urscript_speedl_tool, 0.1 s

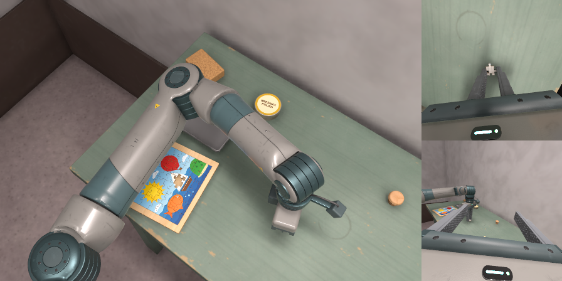R 320 674 -106, -6 7 100, 100 -4 6, 128. L 140 975 295, 3 100 1, -33 2 -94, 27. Camera 995, -3 89 46, 100 3 0

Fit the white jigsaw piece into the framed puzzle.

speedl(in_tool([0.002, -0.005, -0.002, 0.00, 0.00, 0.00]), a=5) # right
rq_move(0) # right
speedl(in_tool([-0.163, 0.010, -0.070, 0.42, 0.32, 1.10]), a=5) # left
rq_move(207) # left
